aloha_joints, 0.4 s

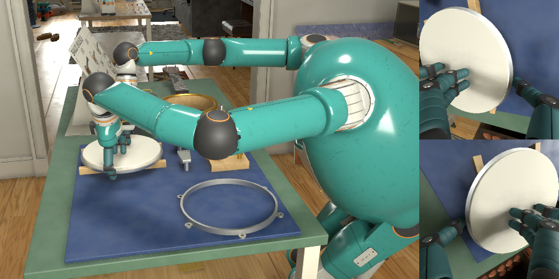R joints 118 25 -65 48 -82 83 134, 625 78 41, -3 34 -94, -7 94 34, 71, tips 0 -46 143, 12 42 144, -12 42 144. L joints 101 66 -58 76 -76 86 127, 616 219 41, 2 -35 -94, -7 94 -35, 71, tips 0 46 143, 12 -42 144, -12 -42 144. Torso joints 361. Base. Camera 281 1234 568, 9 -91 -41, -100 -10 0
[1.766, 1.152, -1.004, 1.322, -1.331, 1.506, 2.222, 0.56, 0.000, 0.046, 0.143, 0.012, -0.042, 0.144, -0.012, -0.042, 0.144, 2.052, 0.436, -1.136, 0.844, -1.427, 1.457, 2.339, 0.56, 0.000, -0.046, 0.143, 0.012, 0.042, 0.144, -0.012, 0.042, 0.144, 0.361, 0.000, 0.000, 0.000]

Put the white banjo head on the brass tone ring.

[1.788, 1.151, -1.001, 1.320, -1.327, 1.527, 2.234, 0.44, 0.000, 0.041, 0.143, 0.012, -0.042, 0.144, -0.012, -0.042, 0.144, 2.073, 0.435, -1.132, 0.837, -1.419, 1.473, 2.342, 0.45, 0.000, -0.041, 0.142, 0.012, 0.042, 0.144, -0.012, 0.042, 0.145, 0.361, 0.000, 0.000, 0.000]
